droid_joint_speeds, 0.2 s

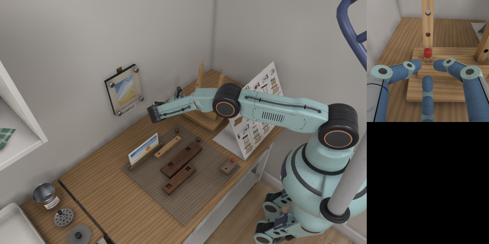R joints -4 78 41 -62 90 -111, 614 -172 895, -21 -90 -39, -80 39 -46, 23, tips 0 -20 146, 16 9 147, -17 9 147. Torso joints 308. Base. Camera 185 776 1862, 30 -61 -73, -91 -42 -2

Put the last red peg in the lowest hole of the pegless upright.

[-0.21, -0.19, 0.23, 0.10, 0.01, 0.15, 0.81, 0.000, -0.012, -0.003, 0.009, 0.009, -0.001, -0.010, 0.004, -0.001, 0.000, 0.000, 0.000, 0.00]
